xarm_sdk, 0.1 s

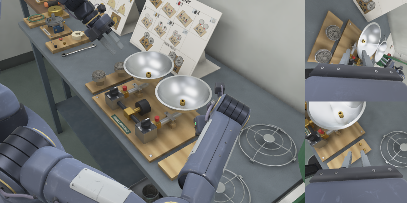R 543 -259 100, 29 48 -83, 86 -51 0, 26. L 520 218 153, 35 -56 -75, 35 -66 66, 35. Base. Camera 39 -691 765, 44 62 -65, 81 -58 -1
right.set_servo_cartesian([542.8, -258.7, 100.0, 179.9, -33.9, 59.4])
right.set_gripper_position(204)
left.set_servo_cartesian([520.1, 217.9, 153.3, 138.4, -1.9, 29.9])
left.set_gripper_position(274)
base.move(0.0, 0.0, 0.0)

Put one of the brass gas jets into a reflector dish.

right.set_servo_cartesian([572.6, -233.5, 73.3, 179.7, -33.9, 59.3])
left.set_servo_cartesian([493.8, 260.9, 163.1, 138.5, -1.7, 29.8])
base.move(0.1, -0.1, 0.0)
